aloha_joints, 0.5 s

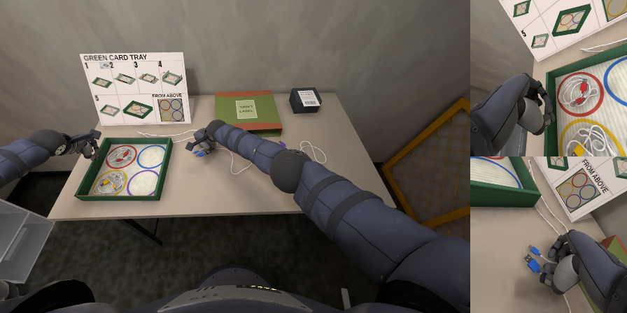R joints 59 -15 -80 25 57 -34 6, 640 136 795, 0 1 -100, 78 62 0, 4, tips 18 33 106, 18 60 107, 6 44 74, -10 40 66, -22 39 60. L joints 41 71 -61 84 48 -43 49, 551 517 874, 0 0 -100, -93 -37 0, 0, tips 17 -40 107, 19 -52 108, 6 -44 74, -10 -41 66, -21 -39 59. Torso joints 760. Base. Head 0 54. Camera 122 0 1462, 58 0 -81, 0 -100 0
[0.720, 1.239, -1.064, 1.469, 0.840, -0.744, 0.862, 0.00, 0.017, -0.040, 0.107, 0.019, -0.052, 0.108, 0.006, -0.044, 0.074, -0.010, -0.041, 0.066, -0.021, -0.039, 0.059, 1.031, -0.255, -1.394, 0.437, 0.996, -0.585, 0.107, 0.04, 0.018, 0.033, 0.106, 0.018, 0.060, 0.107, 0.006, 0.044, 0.074, -0.010, 0.040, 0.066, -0.022, 0.039, 0.060, 0.760, 0.000, 0.000, 0.000, 0.000, 0.948]

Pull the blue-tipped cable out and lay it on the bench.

[0.721, 1.239, -1.064, 1.469, 0.840, -0.744, 0.861, 0.00, 0.018, -0.042, 0.105, 0.019, -0.050, 0.107, 0.007, -0.044, 0.069, -0.010, -0.041, 0.062, -0.021, -0.039, 0.056, 1.030, -0.258, -1.394, 0.429, 0.998, -0.585, 0.102, 0.00, 0.017, 0.038, 0.106, 0.019, 0.054, 0.108, 0.006, 0.044, 0.074, -0.010, 0.040, 0.066, -0.021, 0.039, 0.060, 0.760, 0.000, 0.000, 0.000, 0.001, 0.948]
